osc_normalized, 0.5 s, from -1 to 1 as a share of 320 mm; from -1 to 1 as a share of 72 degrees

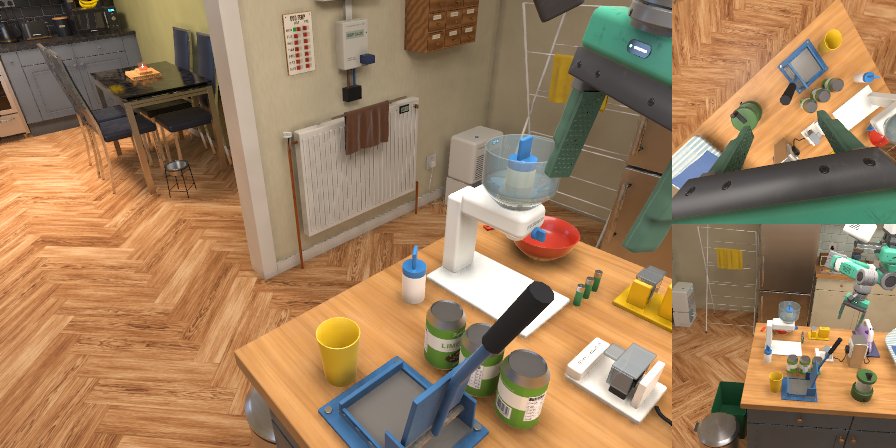R 286 421 473, 16 5 -99, 88 -46 12, 89. Base. Camera 160 761 640, 69 -51 -51, -61 -79 -5

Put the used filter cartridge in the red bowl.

[0.173, -0.247, -0.051, 0.015, -0.016, -0.072, -0.27, 0.000, 0.000, 0.000]
